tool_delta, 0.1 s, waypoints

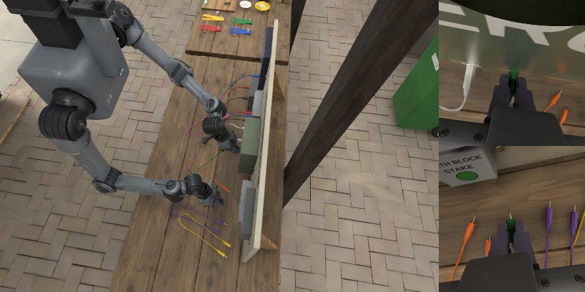R 0 1155 338, 49 87 -8, -16 0 -99, 11. L 75 1075 562, 50 87 -8, -16 0 -99, 12. Base. Camera 1242, 0 88 48, 100 0 0

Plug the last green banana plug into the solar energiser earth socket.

R500499500501500500489 L498500499500501500488 B500500500
